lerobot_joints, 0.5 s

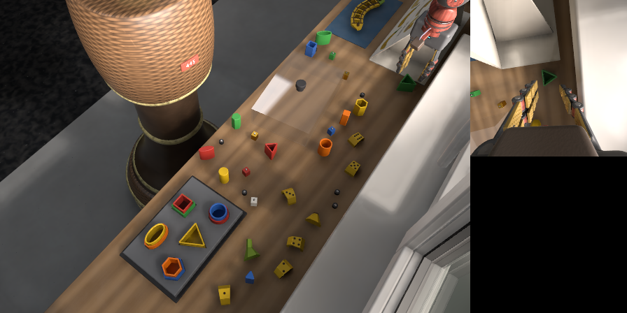R joints -39 60 24 50 6 44 -59, 617 497 859, -1 8 -100, 100 7 -1, 50. Torso joints 372. Base. Camera 859 -408 1684, -39 34 -85, 68 74 -2
{"j1.pos": -38.7, "j2.pos": 60.1, "j3.pos": 23.8, "j4.pos": 49.7, "j5.pos": 6.2, "j6.pos": 43.6, "j7.pos": -59.4, "grip.pos": 38, "t1.pos": 372.3, "forward.pos": 0.0, "left.pos": 0.0, "turn_left.pos": 0.0}

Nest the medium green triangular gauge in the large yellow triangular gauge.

{"j1.pos": -39.5, "j2.pos": 66.0, "j3.pos": 21.7, "j4.pos": 44.7, "j5.pos": 6.8, "j6.pos": 44.8, "j7.pos": -62.7, "grip.pos": 38, "t1.pos": 372.3, "forward.pos": 0.0, "left.pos": 0.0, "turn_left.pos": 0.0}
